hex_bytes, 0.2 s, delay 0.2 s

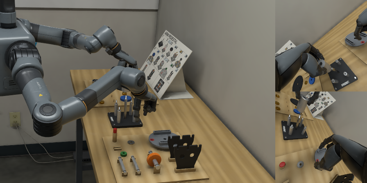R 67 729 1482, -1 100 0, 60 1 80, 32, tips 17 13 123, 26 79 125, 6 44 75, -13 40 67. L -5 656 1691, 0 100 0, -97 0 -23, 26, tips 17 -23 124, 25 -65 126, 6 -66 124, -14 -43 56. Base. Camera 1723, 2 39 92, 100 -6 0

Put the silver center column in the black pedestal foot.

800800800800800800ABC80080080080080080080080080080080080080680080B800800800E19800800800800800800800800800800800800800800800
